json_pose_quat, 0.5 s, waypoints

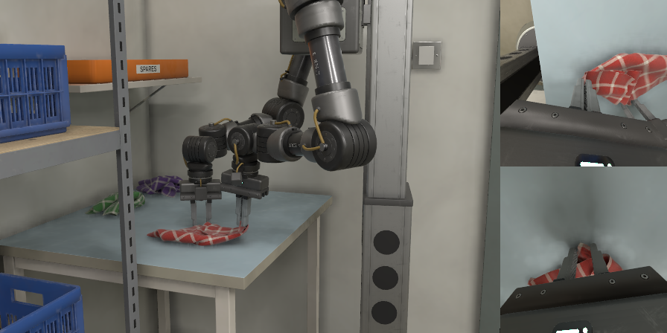R 375 13 793, 0 0 -100, -95 -31 0, 26. L 234 127 841, 9 -7 -99, 96 -26 10, 2. Base. Camera -78 1489 1236, 21 -96 -18, -98 -21 -1
{"right": {"position": [0.375, 0.013, 0.793], "rotation": [0.000, -0.808, 0.589, 0.000], "gripper": 0.026}, "left": {"position": [0.234, 0.127, 0.841], "rotation": [0.056, 0.793, 0.607, 0.012], "gripper": 0.002}, "base": [0.000, 0.000, 0.000]}

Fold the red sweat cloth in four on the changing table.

{"right": {"position": [0.375, 0.013, 0.789], "rotation": [-0.003, -0.806, 0.592, 0.000], "gripper": 0.020}, "left": {"position": [0.235, 0.127, 0.841], "gripper": 0.003}, "base": [0.000, 0.000, -0.001]}
